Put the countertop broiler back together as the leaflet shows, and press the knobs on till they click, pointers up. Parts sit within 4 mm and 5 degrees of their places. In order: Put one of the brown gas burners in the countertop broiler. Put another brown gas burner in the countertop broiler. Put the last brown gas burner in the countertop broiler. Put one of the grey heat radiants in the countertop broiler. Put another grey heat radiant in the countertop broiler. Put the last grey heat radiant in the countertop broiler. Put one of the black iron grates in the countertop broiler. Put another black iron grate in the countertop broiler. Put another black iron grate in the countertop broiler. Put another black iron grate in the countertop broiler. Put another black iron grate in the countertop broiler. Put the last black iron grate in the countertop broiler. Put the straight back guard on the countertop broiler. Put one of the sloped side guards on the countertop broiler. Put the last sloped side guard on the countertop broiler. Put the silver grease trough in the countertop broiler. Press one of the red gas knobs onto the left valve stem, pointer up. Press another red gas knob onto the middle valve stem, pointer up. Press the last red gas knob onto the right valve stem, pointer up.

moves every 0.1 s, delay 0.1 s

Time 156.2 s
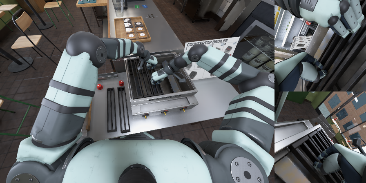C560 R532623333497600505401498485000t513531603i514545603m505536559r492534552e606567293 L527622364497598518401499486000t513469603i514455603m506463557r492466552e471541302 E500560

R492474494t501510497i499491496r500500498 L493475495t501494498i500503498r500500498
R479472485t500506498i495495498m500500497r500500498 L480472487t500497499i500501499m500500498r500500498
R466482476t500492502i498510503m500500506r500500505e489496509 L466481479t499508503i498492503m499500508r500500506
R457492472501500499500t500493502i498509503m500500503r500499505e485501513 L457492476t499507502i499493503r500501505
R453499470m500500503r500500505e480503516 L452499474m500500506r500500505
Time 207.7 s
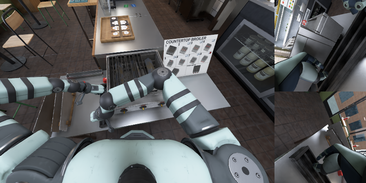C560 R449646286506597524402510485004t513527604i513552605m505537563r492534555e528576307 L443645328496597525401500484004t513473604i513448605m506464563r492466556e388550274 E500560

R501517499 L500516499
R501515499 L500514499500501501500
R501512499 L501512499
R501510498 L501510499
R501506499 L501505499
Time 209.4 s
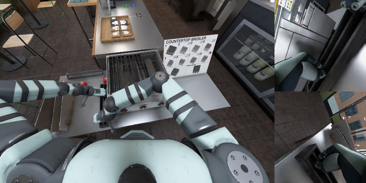C560 R449655286506597524402510485000t513533604i514546605m505537560r492534553e528581307 L443654328496597525401500485000t513468604i514455605m506464560r492466553e390555278 E500560

R501498499r500500498 L501497498i508534476m500500497
R501490499m500500497r500500498 L501488498r500500498
R500478500i508466476r500500498 L501477500t506465478m500500497r500500498
R499464505 L501462505501500499500
R499454508500500499500m500500498r500500498e501474501 L501450507501500498500m500500497r500500498e498483483
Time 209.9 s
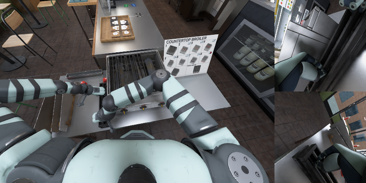C560 R449649286506597524402510485000t513533604i514546605m505537557r492534550e528578306 L443649328496597525401500485000t513468604i514455605m506464556r492466550e390552276 E500560

R499448511500500498500e500470499 L500444510
R498447512e500469498 L499445512500500499500
R498446513501501498500m500500498r500501499e500466496 L498446513500500498500t505465478m500499499r500499499
R501447515501500498500e503467496 L501447514
R513457517501500498500 L513456517500500498500
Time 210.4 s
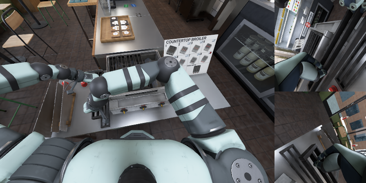C560 R448623293509597524402513485000t513533604i514546605m505537554r492535548e529562306 L442622335499597525401503485000t513468604i514455605m506463554r492466548e389542267 E500560

R527468522501500498500m500501499r500501499 L528466521m500499499r500499499
R541483524500500498500 L540482524500500499500
R548493525e543502511 L547492525501500499500
R549498525500500498500e546507510 L549497524501500498500
R547499524 L548497523
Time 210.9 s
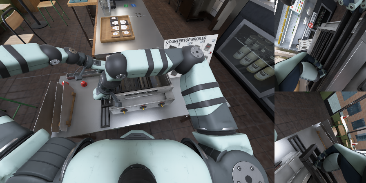C560 R465612305512596524402516485000t513533604i514546605m506538553r492536547e544555309 L459612347502597525401506485000t513468604i514455605m506462553r492464547e399535276 E500560

R547499523501500498500 L547497522501500498500
R548499523501500498500e547495497 L548497523
R548498523e546493493 L549497523501500498500
R549498524500500498500e544498492 L550497524
R549498524 L548497524501499499500
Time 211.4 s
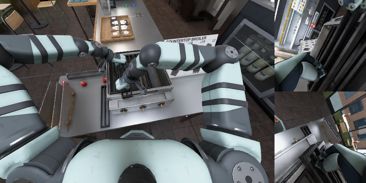C560 R490612318514596525403519485000t513533604i514546605m506538553r492536547e569554309 L484612359505597525401509486000t513468604i514455605m506462553r492464547e416536293 E500560

R548499524500500498500 L547497524501499498500
R548499524501500498500 L547497523
R547498524501500498500 L547496523501500498500
R545498523e526505488 L546496522
R542499521501500498500 L542497521502500499500
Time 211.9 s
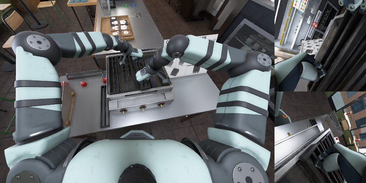C561 R517613332517595525404521485000t513533604i514546605m506538553r492536547e591556300 L511613373508597525402511485000t513468604i514455605m506462553r492464547e441544306 E500560

R534502517 L534501516502500499500
R523505511 L523503510
R511504505 L511502504501500499500
R503501501 L503499501
hold
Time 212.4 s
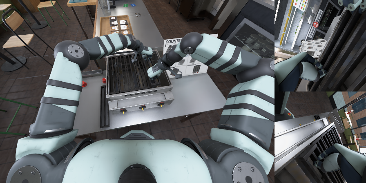C561 R529615338518595525404523485000t513533604i514546605m506538553r492536547e597557297 L523615379509596525402513486000t513468604i514455605m506462553r492464547e453551309 E500560

hold
hold
R497501498501500499500 L497498497501500500500
R496504497 L497501496502500500500
R496507497 L497504497
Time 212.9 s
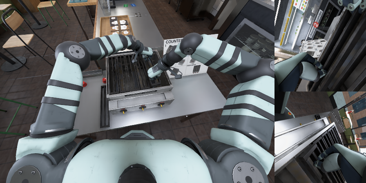C561 R529616338519595526404523485000t513533604i514546605m506538553r492536547e597558297 L523616379509596526402513486000t513468604i514455605m506462553r492464547e453552309 E500560

R497508498 L498505498
R498507499501501500500 L498505498
R498504499 L497503498
R496502498 L496501498
R495500498 L495499497
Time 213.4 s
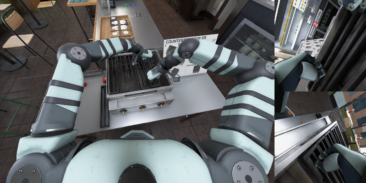C561 R529620337519595526404523486000t513533604i514546605m506538553r492536547e597560297 L523620378509596526402514486000t513468604i514455605m506462553r492464547e452553310 E500560

R496501498500500503500 L496499498500500504500
R499503499499500507500 L498500498499500507500
R501503499498499510500 L501501499499500510500
R501502500499500509500t505535477i508467477 L501500499499500509500
R500500499500500506500 L499498499500500506500
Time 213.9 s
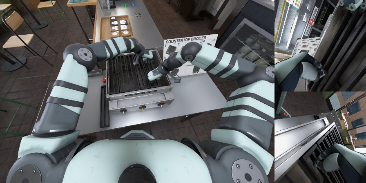C561 R529623337509597524402513485000t513532604i514545605m506538553r492536547e601563296 L523622378500597525401503486000t513468604i514455605m506462553r492464547e457554309 E500560

L498497498
hold
hold
R498500499t502520491i504482491 L497500499t503480492i504519491
R498501499t500501500i500500501 L497501499t501500500i500501500
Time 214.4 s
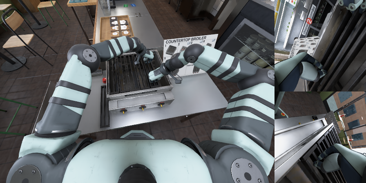C560 R529623338506597524402510485000t514532604i514545605m506538553r492536547e603565294 L524622379497597524401500486000t513468604i514455605m506462553r492464547e460554309 E500560

Rt500499500i500501500 Lt500501500i500499500
hold
Rt500500499i500500499 Lt500500499i500500499
Ri500502500 Lt500500499i500500499
Rt500498500i499504500 Lt500503500i499497500
Rt500497500i499505500 Lt500504500i499496500
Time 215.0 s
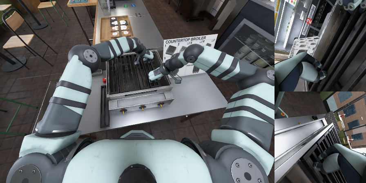C560 R529623338506597524402510485000t513530604i514546605m506538553r492536547e603565295 L523623379496597525401500486001t512471604i513453605m506462553r492464547e460554310 E500560

Rt500498500
Ri499505500
Ri499505500 L497500499t500505501i499495501
Ri499506500 L496500499
L496500499t500506501i499495501
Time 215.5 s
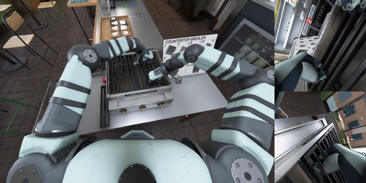C560 R529623338505597524402509485001t513529604i514548604m506538553r492536547e603565295 L523623379496597525401500486001t513470603i513452604m506462553r492464547e460554310 E500560

Lt500507501i499495500
Rt500501500i500501500m500499509r500498508 Lt500508502i499495501
Rt500508498i501494498m500499507r500498506 Lt500507503i499496501m499502510r500502508
R496499499t501515495i502487495m500500502r500500502e497504503 L497498499t501498501i501505499m499502509r500502507
R497490499t499496501i499505501m500500503r500500503 L497490499t501490497i502513495m500500504r500500503
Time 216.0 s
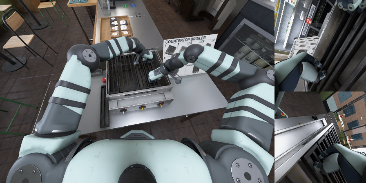C560 R529623338505597524402509485000t513532603i514547604m506537559r492534553e603566295 L522622379496597525401500486000t513469603i513450605m505464560r492466553e459554310 E500560

R496480497t499494502 L496479498m500500497r500500498
R486474490t499493502i499506502 L486474492t501495498i502510497m500500497
R474478482t500497501i500502501 L473475483t500501500i500503499m500500497r500500498e470476494
R462486476 L462485476t500509502i499492502m500500502r500500504
R456495472t500501500 L455495473
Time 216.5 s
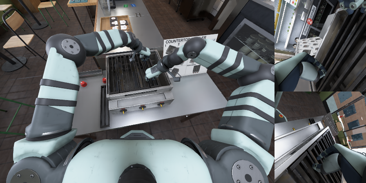C560 R519613333506597524402510485006t512526605i513553606m506537562r492534556e598560298 L513613374496597525401500486000t513467603i514454604m505464557r492466552e448543307 E500560

R453499471e471498518 L452500471t499506502
R453500470i500499500e467497518 L453500471m500500502
R453500469e463498518 L453500471m500500502
R453499469 L453499471m500500502
R454499470 L453499471
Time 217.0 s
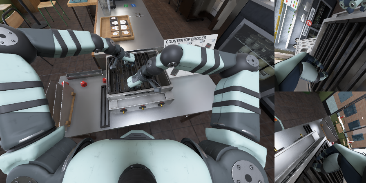C560 R497613319506597524402510485005t512527605i513552606m506537562r492534556e585559305 L491613361496597525401500486005t512473605i513448605m505464561r492466555e428535299 E500560

R454500470 L452500470
R454500471e451494508 L453500470
R454499470e449496505 L453500471
R454499470e448495501 L453500472
R455499471500500500500e448494497 L454500471e465506466
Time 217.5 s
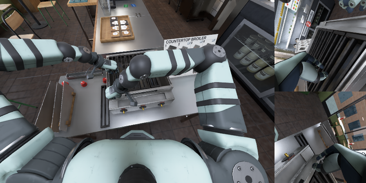C560 R470613302506597524402510485005t512527605i513552606m506537562r492534556e555554310 L463613345497597526401500486005t512473605i513448605m505464562r492466555e404532280 E500560

R455499471e449495493 L454499471e467509463
R456501471e451497489 L456502471499499501500e470511463
R462512473e456505489 L462512471e475514468
R470526477 L471524473
R485540486 L486538481
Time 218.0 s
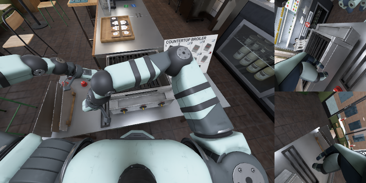C560 R450616290507597524402511485005t512527605i513552606m506537562r492534556e534553307 L443616332496597526401500485005t512473605i513448605m505464562r492466555e391537265 E500560

R497550493 L499549486
R503554497e497536505 L507553489
R504553496 L507552489
R503544496 L505544490
R502534496 L504533491
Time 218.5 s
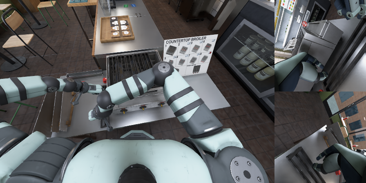C560 R448645286507597524402511485004t512527605i513552606m506537562r492534556e527570306 L442644325496597525401500485005t512473605i513448605m505464562r492466555e387550270 E500560

R501519497 L503518495
R502508499 L502507498
L501501499
R501500499
hold
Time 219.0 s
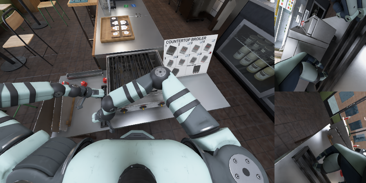C560 R448650286506597524402510485004t512527605i513552606m506537562r492534556e526574306 L443649324496597525401500485005t512473605i513448605m505464562r492466555e387553273 E500560

L501499499
hold
hold
L502499499
L504499499
hold
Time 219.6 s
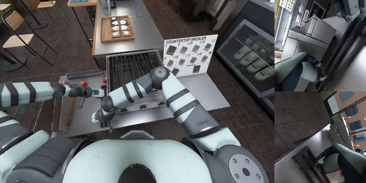C560 R448650285506597524402510485004t512527605i513552606m506537562r492534556e526574306 L443649324496597525401500485005t512473605i513448605m505464562r492466555e387553273 E500560

hold
hold
R502507500499500501500 L502507499
R502515500 L503515499501500501500
R502519500500501501500 L503517500e501513509
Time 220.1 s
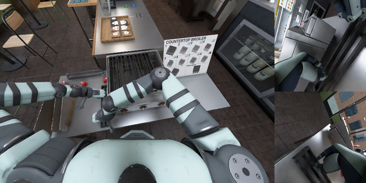C560 R449652286506597524402510485004t512527605i513552606m506537562r492534556e527574307 L444651324496597525401500485005t512473605i513448605m505464562r492466555e388553274 E500560

R501516499 L502515500501500500500e501513507
R501513498 L501513499
R501511499 L501510498
R501506499 L502505499
hold
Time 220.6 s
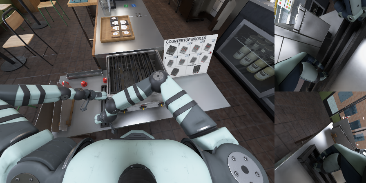C560 R448659286505597524401508486003t512527605i513549605m506537562r492534556e527579307 L445658324496596526401500485003t512474605i514452604m505464562r492466555e389558278 E500560

Ri499504500 Li499495502
Ri499506501 Lt501499500i499493502
Rt500503500i499504501 Li499496502
R500502500t500507500 L501502499i500500501
R500503500 L500503500i500502501
Rt500505500 L500503499i500504500
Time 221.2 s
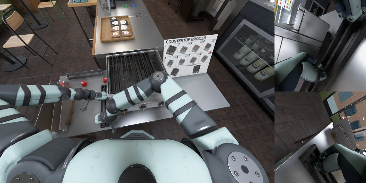C560 R448660286505597524401509486000t512529605i514547605m506537562r492534556e527580307 L445658324496596526401500485003t513474605i514453605m505464562r492466555e388558278 E500560

Rt502515494i502489496m500500499r500500499 Lt500497500
Rt504529485i505476487m500500497r500500497 Lt501483495i502514494m500500499r500500499
R500502499t506537475i508468477 Lt503469486i505525485m500500497r500500497
Ri507469478m500500497r500500498 Lt505462477i508533475
Rt506538476i507469478m500500497r500500498 Lm500500497r500500498
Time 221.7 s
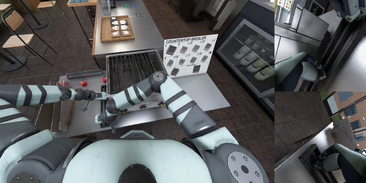C560 R448660286505597524401509486000t513532605i514545604m506537560r492534553e527580306 L445659324496596526401500485000t513471605i514457605m505464561r492466554e389558278 E500560

R501499499i507469479r500500498 L501497499t506463478m500500497r500500498
R501491499m500500497r500500498e501499500 L502489499i508533475r500500498
R501480500 L502477500m500500497r500500498
R500465503i507468478m500500498r500500498 L502462504
R500456506500500499500t505537477m500500498r500500498 L501450506501500499500m500500498r500500498
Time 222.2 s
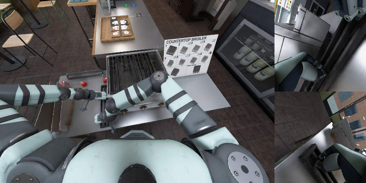C560 R449657285505597523401509486000t513533604i514545604m506537556r492534551e528579306 L445656324496597526401500485000t513470604i514458605m505464556r492466551e389556276 E500560

R499449509500500498500 L500445509501500498500e497480479
R498446510 L499444510500500498500m500499498r500499498
R497445511501500498500m500501499r500501499e502469497 L498444511500500499500
R499447512 L500445511500500499500
R503448513501500498500 L504445512r499499499
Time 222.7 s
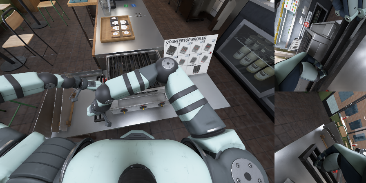C560 R448632291508597524402511486000t513532604i514545604m506537554r492534548e529562306 L444631329498596526401502485000t513470604i514458605m505463553r492465548e387545266 E500560

R510453514 L510450514500500499500
R526468518500500499500i507468477r500501499 L525466517501500499500
R541484522500500498500e538495510 L539482521501500499500
R549495523e544502511 L548493523500500499500
R550498523500500498500e546504509 L551496523501500498500
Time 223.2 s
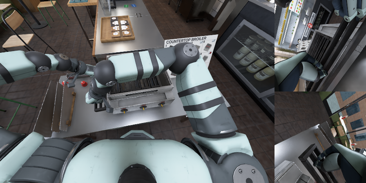C560 R457612300510596524402514486000t513533604i514545604m506538553r492536547e540551307 L453611338500596526401504485000t513470604i514458605m505462553r491464547e395535270 E500560

R549499521 L550497521
R548499520501500498500 L548496520
R549499520 L549496520501500498500
R549499521e547507496 L550497521
R550499522500499498500e545509494 L550497522
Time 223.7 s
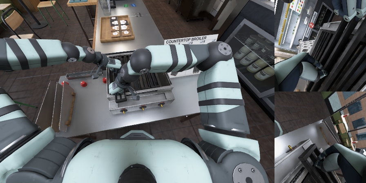C560 R482612312513596525402517486000t513533604i514545604m506538553r492536547e565552309 L478611349503596526401507485000t513470604i514458605m505462553r491464547e411533287 E500560

R549499522 L550496522501500499500
R549499522501500498500 L549496521501499498500
R549499521 L549497520
R548498521500500498500 L548496520501500498500e539517522
R547499522 L548496521
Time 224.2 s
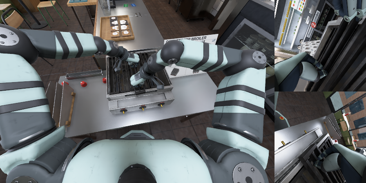C560 R510612325515596525403519485000t513533604i514545604m506538553r492536547e591555301 L506612361505596526402509485000t513471604i514458605m505462553r491464547e435538302 E500560

R547499523501500498500e527505485 L547496522502500498500
R547499522e523506486 L547497521
R546498521 L546496520
R542499519500500498500 L542497518501500498500
R534502515 L533500514
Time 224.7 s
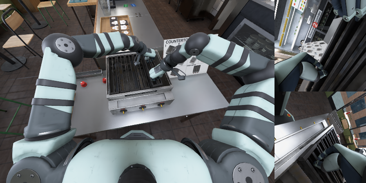C561 R533613335517595525403521485000t513533604i514545604m506538553r492536547e601557294 L528612372507596526402511485000t513471604i514458605m505462553r491464547e453546307 E500560

R523506511 L522504509
R511504506501500499500 L510502504
R502501502 L503499500
hold
hold
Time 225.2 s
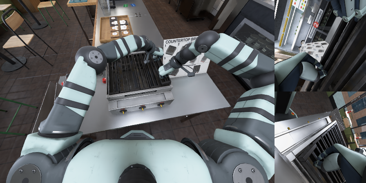C561 R544616340519595525404523485000t513533604i514545604m506538553r492536547e605557290 L540615377509596526402513485000t513471604i514458605m505462553r491464547e466555308 E500560

L498496498
hold
hold
R497501499501500501500 L497499498501500501500
R496503499501501502500 L497501498501500502500
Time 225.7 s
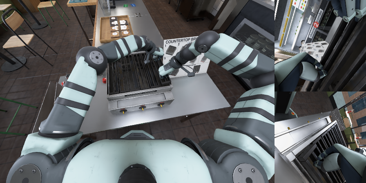C561 R544616341519595525404523485000t513533604i514545604m506538553r492536547e605557290 L540615377509596527402513485000t513471604i514458605m505462553r491464547e466555308 E500560

R497506499 L497504498
R498508499 L498505498
R498508499 L497506498
R497506500 L497503498
R495502499 L496500498
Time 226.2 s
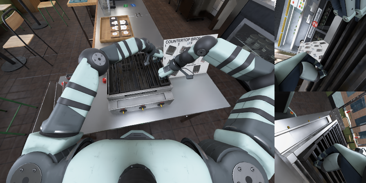C561 R544620340517595525403521486000t513533604i514545604m506538553r492536547e606560290 L540619377507596527402511485000t513471604i514458605m505462553r491464547e467557308 E500560

R494500499 L495499497501500501500
R496501499500500504500 L496500498500500504500
R498503500499500508500 L498501498499500508500
R501504500499500509500 L501502499499500510500
R501503500499500509500e508514495 L501501499499500509500
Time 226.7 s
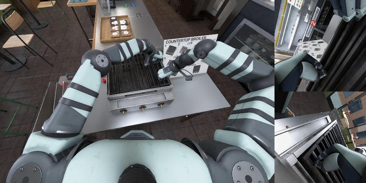C561 R544622340510597524402514486000t513533604i514545604m506538553r492536547e608563288 L539622377500597526401504485000t513470604i514458605m505462553r491464547e472559307 E500560

L500498498500500505500
R498499499500500502500
hold
hold
R498500500t503529485i505474484 L497500498t503470486i506526484
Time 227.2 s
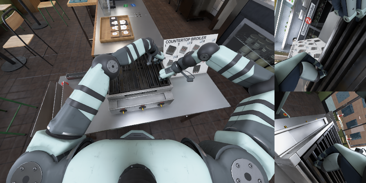C561 R544623341504597523401507486000t513532604i514545604m506538553r492536547e610565287 L540622377494597525401498485000t513470604i514458605m505462553r491464547e476560306 E500560

Rt501511496i502490496 Lt501489497i502510496
Rt500499500i500501500 L497500498500500501500t500501500i500499500
hold
Ri499501500 Li499500499
Rt500500499 Lt501500499i500500499
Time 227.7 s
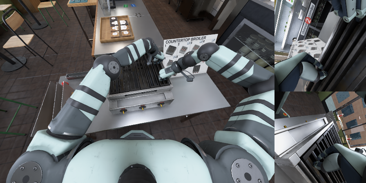C560 R544623341504597523401507486000t514530605i515546605m506538553r492536547e610566288 L540622377494597525401497485001t513473605i514455605m505463553r491464547e477561307 E500560

Rt500498500i500503500 Lt501502499i500498499
Rt499497500i499504500 Lt500504500i499496500
Rt500498500i499505500
Lt500502500i499495500
R498495499i499505500 L498494499i499495501
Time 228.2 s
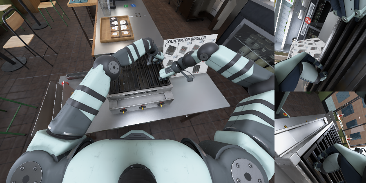C560 R544623342504597523401507486002t513528605i514547604m506538553r492536547e610566288 L540623378494597525401497485003t513474604i514455604m505463553r491464547e476561307 E500560

R497484499i499506501 L498483499t500503500i499494501
R498474501499502500500 L491476495t499500500i499494501m500501509r501502508
R500469504498507502500t500499500i500500501m500500503r500499503 L478475489499500500500t500491498i501506498m500501508r501502507
R502472508496512504500m500499506r500498505 L463482484499501499500t500499501i500499501m500500507r500501506
R503478512495515505500t499499500m500499503r500499506 L453491479498501499500t500499500i500499500
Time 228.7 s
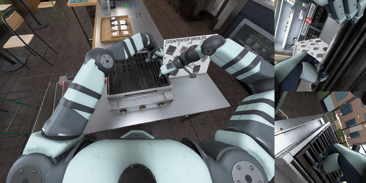C560 R544614342503598522401506490005t513527604i513553605m506538554r492535548e609562288 L536615376493597524401497485004t513473604i513450604m505464559r492466553e471553306 E500560

R503483514495517505500m500498504r500499505 L449498477497501499500t501489497i502509497m500500499r500499500e446476498
R503485514495517506500m500499503 L449500477497502500500t500500501i500498501m500500501r500500501e449483495
R504484514495518506500r500500502 L448500477497502500500t499503501
R504485513495517506500m499500502 L449500476
R504484513495517505500 L447500476498501500500i499498500
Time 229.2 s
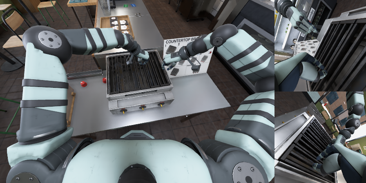C560 R547604350498599511403495524004t513527604i513551605m506536560r492534555e609560287 L508613364495598521401498488002t513471604i514449605m505463562r492466556e439537303 E500560

R504484513495517505500m500501501 L448500477497502500500
R504484514495517506500m500501501 L448500478497502500500
R504485514495517506500e496502505 L448500477497501500500
R504485513495517506500e495500505 L448500477497501500500e460499479
R504485513495518505500e495497504 L448500477497501499500
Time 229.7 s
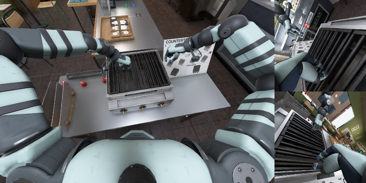C560 R549597357490599504414490550005t513527604i513551605m505537562r492534555e609559288 L484613354496598518401498490004t512473604i513449605m506463563r492466556e421533295 E500560

R504485514495518505500 L447501477497501499500
R504485513495517506500 L448500477497502500500
R505485513495517506500 L450500477
R505485513495517506500 L449500477498501500500
R504485513495517506500 L449500477497501500500
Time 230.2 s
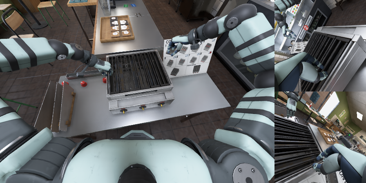C560 R552588366479598498438488578005t513527604i513551605m505537562r492534555e606556290 L454613341497599514400498493004t512473604i513449605m506463563r492466556e399534277 E500560

R505485513495517505500 L449500477497502500500
R505485513495518505500 L448500477497502500500
R505485513495518506500 L448500477
R505485513495517506500 L449500477498501500500
R505485512495517506500 L449500477497501500500
